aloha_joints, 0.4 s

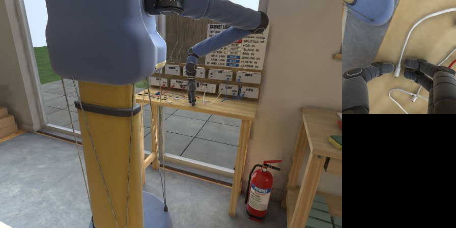R joints 80 43 -120 123 -67 -28 145, 505 -241 852, 3 -9 -100, 92 39 -1, 21, tips 0 -23 158, 15 21 158, -15 22 160. Torso joints 880. Camera -963 -661 1377, 86 34 -37, 38 -93 1
[1.400, 0.751, -2.088, 2.155, -1.177, -0.495, 2.535, 0.14, 0.000, -0.023, 0.158, 0.015, 0.021, 0.158, -0.015, 0.022, 0.160, 0.880]

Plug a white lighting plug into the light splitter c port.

[1.402, 0.747, -2.087, 2.157, -1.183, -0.494, 2.544, 0.15, 0.000, -0.023, 0.158, 0.015, 0.022, 0.161, -0.015, 0.022, 0.160, 0.880]
